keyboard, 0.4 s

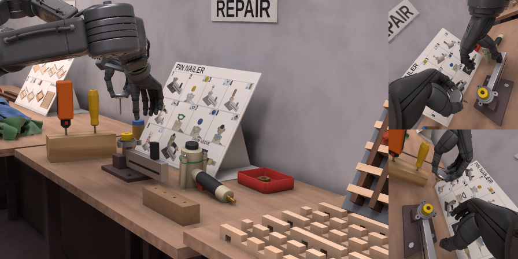R -131 255 1562, 0 100 1, 33 -1 95, 52, tips 12 7 105, 18 71 106, 3 71 105, -11 72 102, -23 73 91. L -197 218 1660, 0 100 -1, -99 0 -10, 23, tips 12 -21 105, 18 -56 105, 3 -55 105, -11 -49 102, -23 -52 91. Base. Camera 422, 0 19 98, 100 0 0

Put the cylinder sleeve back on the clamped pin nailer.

R> d34 f3 s40 e6 L> d12 f21 s28 x15 thumb 0 -2 -1
